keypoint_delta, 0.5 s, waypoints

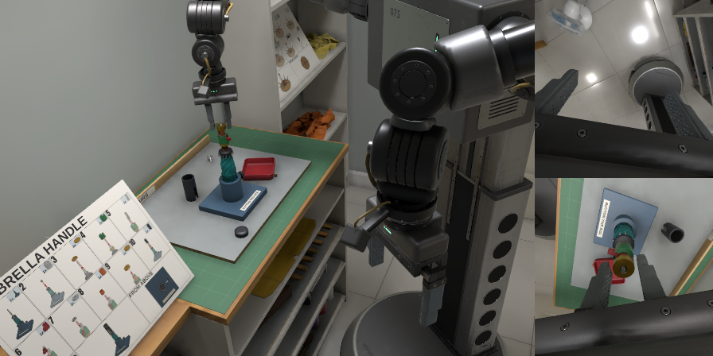R -187 630 1207, 0 100 0, -100 0 -6, 33. L 130 521 488, 0 100 0, -38 0 93, 110. Base. Camera 902, -5 56 83, 100 10 0

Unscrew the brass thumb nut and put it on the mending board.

R500500501473500450527500549 L500500500 B500500500
